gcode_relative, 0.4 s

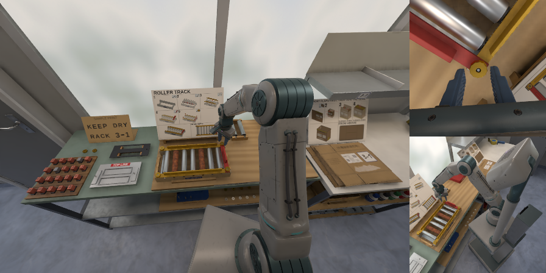R 526 234 111, 0 0 -100, 46 89 0, 34. Base. Head 18 48. Camera -2 174 732, 64 21 -74, 31 -95 0

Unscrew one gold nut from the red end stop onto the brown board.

G91 G1 X-0.4 Y0.1 Z-14.5
